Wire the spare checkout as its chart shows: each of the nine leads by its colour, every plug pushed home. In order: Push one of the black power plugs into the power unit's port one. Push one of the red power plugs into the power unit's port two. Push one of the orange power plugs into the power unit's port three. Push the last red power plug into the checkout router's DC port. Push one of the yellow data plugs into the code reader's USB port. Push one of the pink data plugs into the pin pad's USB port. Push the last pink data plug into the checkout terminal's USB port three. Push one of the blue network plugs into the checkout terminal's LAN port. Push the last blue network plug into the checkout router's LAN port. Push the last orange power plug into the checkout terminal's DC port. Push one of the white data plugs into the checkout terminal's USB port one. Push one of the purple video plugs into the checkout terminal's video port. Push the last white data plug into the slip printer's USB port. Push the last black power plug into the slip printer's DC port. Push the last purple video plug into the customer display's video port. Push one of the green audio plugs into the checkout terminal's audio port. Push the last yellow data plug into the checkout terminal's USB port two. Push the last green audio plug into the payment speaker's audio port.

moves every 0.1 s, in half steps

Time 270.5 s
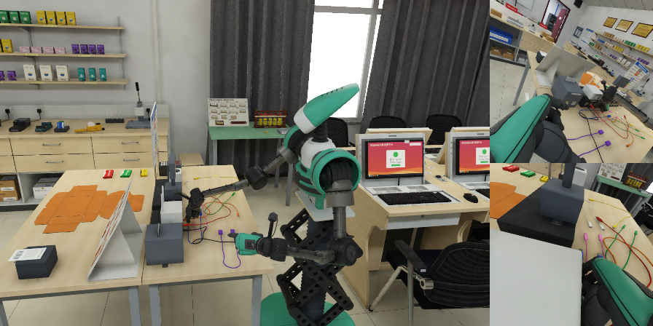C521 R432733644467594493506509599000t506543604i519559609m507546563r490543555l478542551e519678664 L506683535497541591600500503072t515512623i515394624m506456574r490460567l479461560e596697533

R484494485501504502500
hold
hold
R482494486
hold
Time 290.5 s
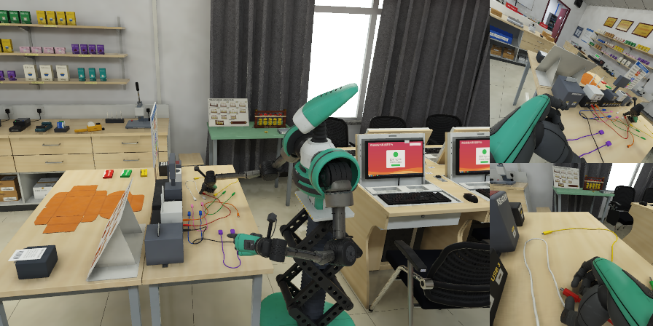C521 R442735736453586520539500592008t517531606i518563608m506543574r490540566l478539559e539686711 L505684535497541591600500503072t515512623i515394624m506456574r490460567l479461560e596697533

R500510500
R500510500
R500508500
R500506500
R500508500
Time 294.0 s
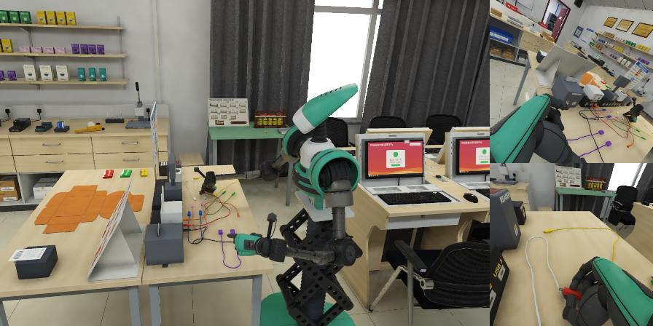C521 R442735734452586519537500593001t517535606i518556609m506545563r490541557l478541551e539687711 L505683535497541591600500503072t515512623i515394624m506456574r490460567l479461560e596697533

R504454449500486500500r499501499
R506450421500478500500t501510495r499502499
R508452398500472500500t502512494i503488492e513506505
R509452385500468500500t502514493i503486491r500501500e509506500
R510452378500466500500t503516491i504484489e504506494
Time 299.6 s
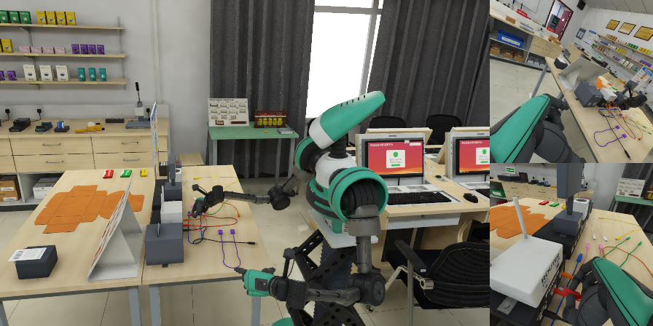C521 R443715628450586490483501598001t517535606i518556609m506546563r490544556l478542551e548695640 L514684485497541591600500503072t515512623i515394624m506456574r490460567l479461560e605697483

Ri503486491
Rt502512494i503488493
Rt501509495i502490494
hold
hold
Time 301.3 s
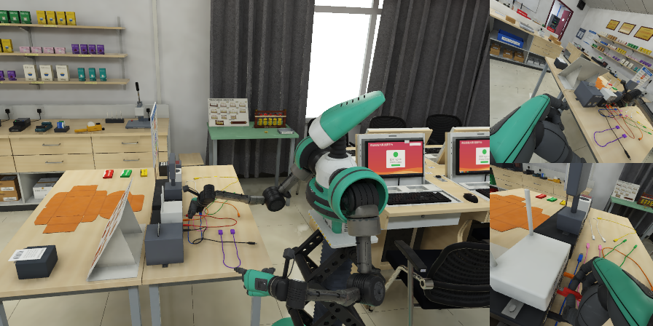C521 R439716627459591494486500599001t517535606i518556609m506546563r490544556l478542551e540692633 L514684485497541591600500503072t515512623i515394624m506456574r490460567l479461560e605697483

R494498496
R489498496
R490500498
R493500499
Rt502511495
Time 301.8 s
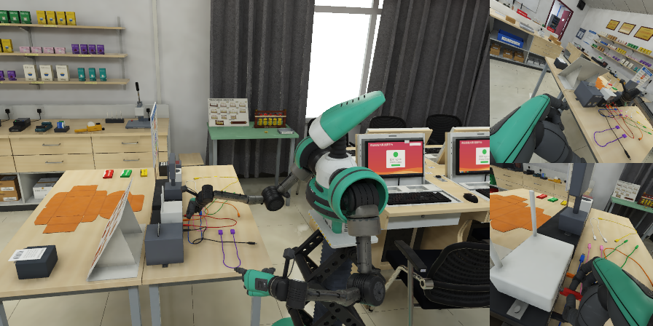C521 R437716626459591494486500599001t517535606i518556609m506546563r490544556l478542551e539691632 L514683485497541591600500503072t515512623i515394624m506456574r490460567l479461560e605697483

hold
Rt502512493i503488492
Rt502514492i503486491
Rt503516491i504485490
Rt503518490i504483489
R496498500500502500500t504525483i505477482r500499500
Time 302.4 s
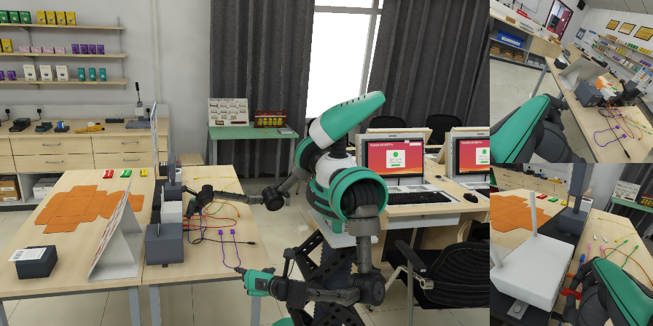C521 R437716626459591494486500599001t517535606i518556609m506546563r490544556l478542551e539691632 L514683485497541591600500503072t515512623i515394624m506456574r490460567l479461560e605697483

R493498499500508500500t505528480i506475479e486490498
R488498499500512500500t505528479i506474478e479484497
R486498498500514500500i506474477e476480496
R482498500500514500500i507473477e476480492
R480498501500512500500e478480486
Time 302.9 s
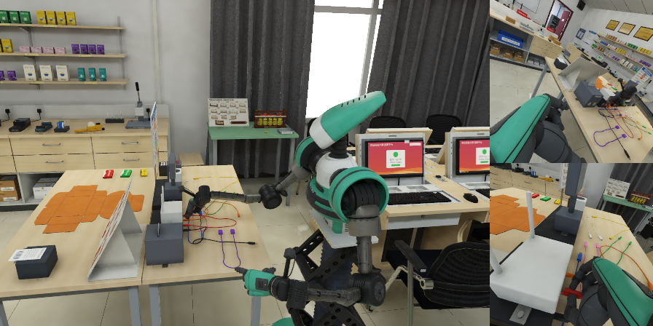C521 R436716625459591498495500600000t515536606i518557609m506546563r490543556l478542551e535688631 L514683485497541591600500503072t515512623i515394624m506456574r490460567l479461560e605697483

R479498499500510500500
R478498500
R479500502500504500500
hold
R484498503499502503500
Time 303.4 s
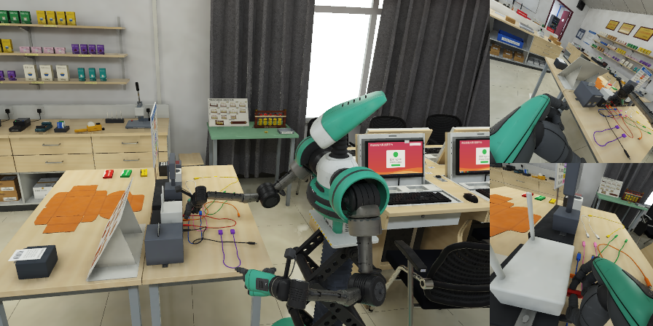C521 R434716625460591500500500600000t513537606i518557610m506546563r490543556l478542551e532685629 L514683485497541591600500503072t515512623i515394624m506456574r490460567l479461560e605697483

hold
hold
R488498503t505516490i504482488
R493498503t500502499i500498499
R494498505t500499500i500501500
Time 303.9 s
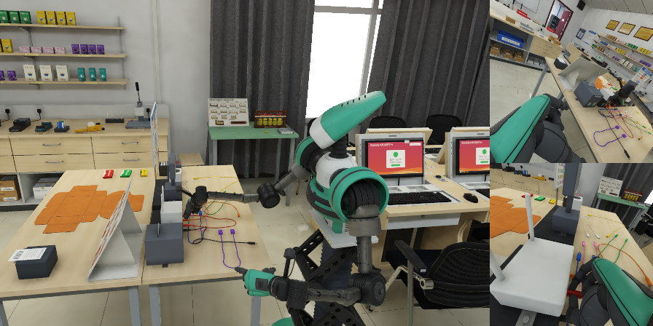C521 R434716625458591500500500600000t512536606i518557610m506546563r490543556l478542551e533686629 L514683485497541591600500503072t515512623i515394624m506456574r490460567l479461560e605697483

R495496504t501498500i500502500
R499492503t501498500i499503500
R506484504t501498500i500503500
R516474506t502493500i499508499m500499504r500498502l500499501
R525466510500496500500t503494500i499506498m500498507r500498506l501498505
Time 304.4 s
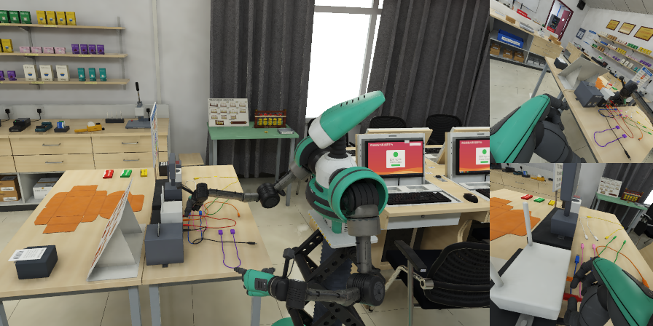C521 R435711626458591500500500600009t514530606i518563609m506545565r490541557l478541551e533686630 L514684485497541591600500503072t515512623i515394624m506456574r490460567l479461560e605697483

R540464523501490502500t504497500i500504498m500498507r500500505l500499504
R554468538499482503500m500499507r500499503l501498504
R560478560498470505500r500500502l500499504
R555488578498458510500m500500503l501500504e588528608
R541496585496454511500i500499500r500500502
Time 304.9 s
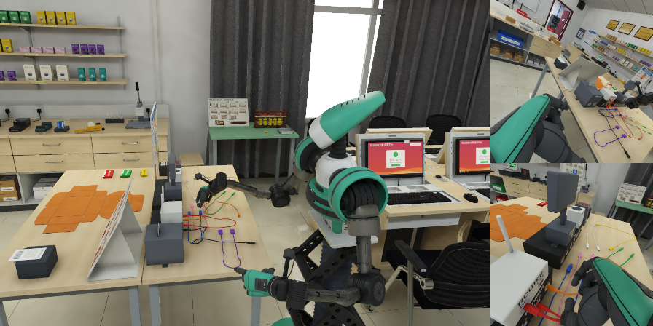C521 R447705637455589490480500598011t517529606i518566608m506543573r490541562l479539558e548694647 L514684485497541591600500503072t515512623i515394624m506456574r490460567l479461560e605697483

R522496578496454511500r500500502l500500502
R508496558497464508500r500500502l500500501
R502498537498476505500m500500501r500500502
R500500518499488503500
Rr500499501
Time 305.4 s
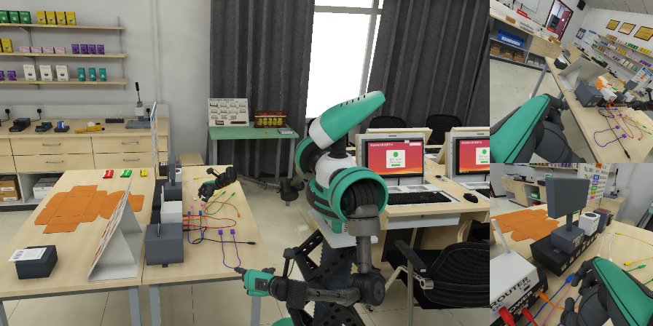C521 R451705650454586476453500588010t517529606i518565608m506543574r490541565l479539560e562693662 L514683485497541591600500503072t515512623i515394624m506456574r490460567l479461560e605697483

hold
hold
B500499500
B500495500
B500489500
B500482500
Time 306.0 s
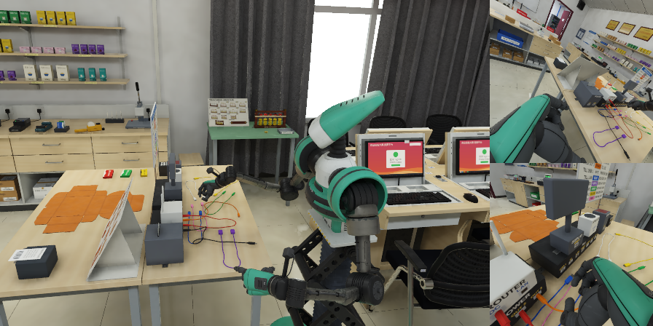C521 R450704653454586476453500588010t517529606i518565608m506543574r490540566l479539560e562693665 L513684487497540591600500503072t515512623i515394624m506456574r490460567l479461560e604697485

B500476500
B500470501
B500465501
B500460500
B500455500
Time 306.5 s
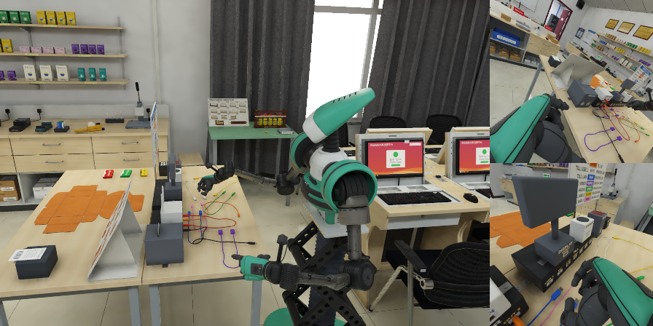C521 R447704670454586476453500588010t517529606i518565608m506543574r490540566l479539560e559693680 L510684505497541591600500503072t515512623i515394624m506456574r490460567l479461560e602697501

B500451501
B500447501
B500443500
B500440500
B500438500
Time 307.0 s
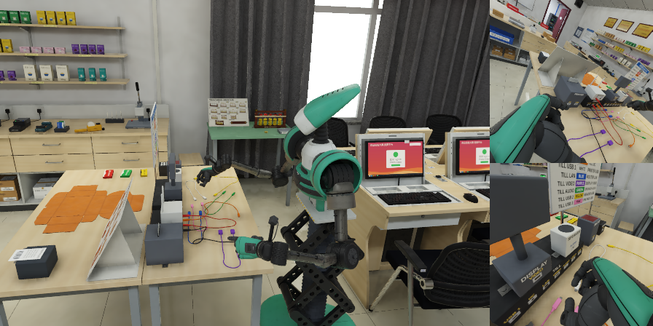C521 R442705699454586476453500588010t517529606i518565608m506543574r490540566l479539560e554693708 L506684534497541591600500503072t515512623i515394624m506456574r490460567l479461560e597697529

B500436501
B500434501
B500434501
B500434500
B500435500
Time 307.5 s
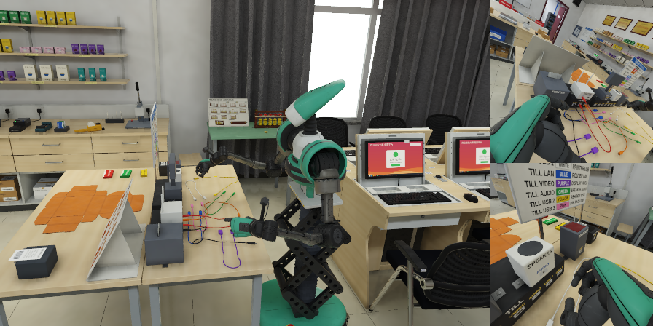C521 R436705732454586476453500588010t517529606i518565608m506543574r490540566l479539560e548693741 L500683567497541591600500503072t515512623i515394624m506456574r490460567l479461560e591697562

B500436501
B500438501
B500441500
B500444500
B500447501
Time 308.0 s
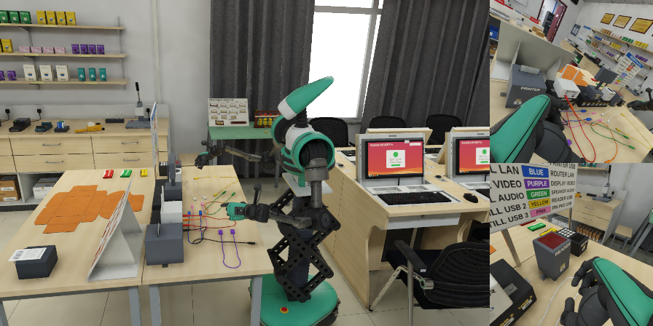C521 R430705762455586475453500588010t517529606i518565608m506543574r490540566l479539560e542693772 L495683598497541591600500504072t515512623i515394624m506456574r490460567l479461560e586697593

B500451501
B500455500
B500460500
B500466500
B500472500
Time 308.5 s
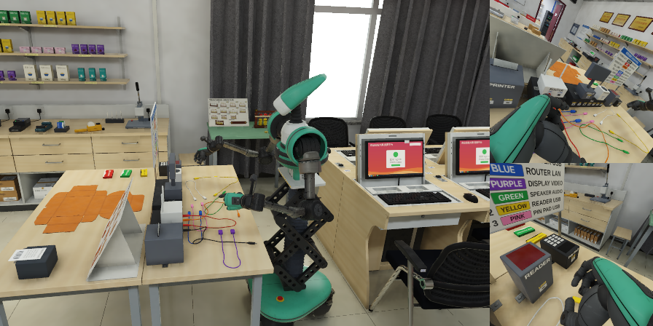C521 R426705783455586475452500588010t517529606i518565608m506543574r490540566l479539560e538693794 L491683619497541591600500504072t515512623i515394624m506456574r490460567l479461560e582697615

B500477500
B500483501
B500489500
hold
hold
